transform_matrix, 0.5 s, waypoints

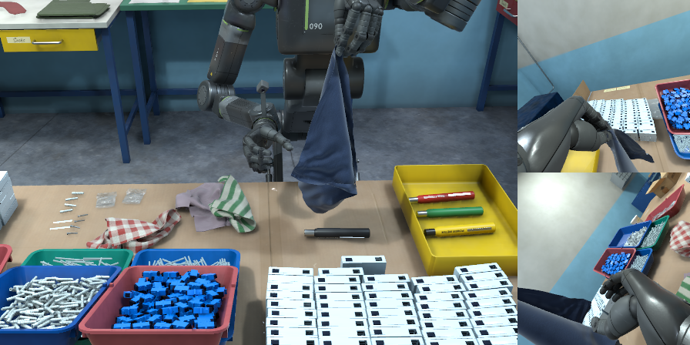R 507 -168 198, 83 55 9, 56 -83 0, 42, tips 15 18 124, 21 76 125, 4 75 125, -12 76 122, -28 78 109. L 571 -53 454, 29 -25 -92, -90 -39 -18, 0, tips 15 -42 125, 21 -51 126, 4 -50 125, -13 -47 121, -28 -49 110. Base. Camera 1562 -225 808, -85 1 -53, 2 100 -1
right matrix: -0.073 0.556 0.828 0.507 -0.054 -0.831 0.554 -0.168 0.996 -0.004 0.090 0.198; gripper: 0.042; thumb: 0.015 0.018 0.124; index: 0.021 0.076 0.125; middle: 0.004 0.075 0.125; ring: -0.012 0.076 0.122; little: -0.028 0.078 0.109
left matrix: 0.319 -0.903 0.288 0.571 -0.885 -0.392 -0.249 -0.053 0.338 -0.175 -0.925 0.454; gripper: 0.000; thumb: 0.015 -0.042 0.125; index: 0.021 -0.051 0.126; middle: 0.004 -0.050 0.125; ring: -0.013 -0.047 0.121; little: -0.028 -0.049 0.110
base: 0.000 0.000 0.000

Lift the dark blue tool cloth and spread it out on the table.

right matrix: -0.039 0.662 0.749 0.530 -0.029 -0.750 0.661 -0.172 0.999 0.004 0.049 0.205; ring: -0.012 0.075 0.122
left thumb: 0.017 -0.061 0.117; index: 0.020 -0.038 0.121; middle: 0.005 -0.046 0.123; ring: -0.013 -0.048 0.122
